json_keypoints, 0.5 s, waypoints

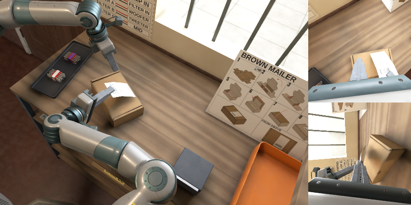R 585 215 139, 89 33 -31, -34 3 -94, 0. L 665 309 131, 23 -18 -96, -14 -98 15, 0. Base. Camera 334 -271 888, 40 39 -83, 79 -60 10
{"right": {"points": [477.6, 174.9, 176.7, 588.0, 214.4, 148.9, 581.1, 215.0, 130.0]}, "left": {"points": [638.1, 330.2, 245.8, 664.1, 298.9, 132.5, 666.9, 318.5, 129.5]}, "base": [0.0, 0.0, 0.000]}

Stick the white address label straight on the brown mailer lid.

{"right": {"points": [470.0, 176.1, 133.9, 580.3, 215.7, 106.0, 573.5, 216.3, 87.2]}, "left": {"points": [656.2, 270.6, 232.6, 661.7, 241.5, 115.8, 664.1, 261.1, 112.8]}}
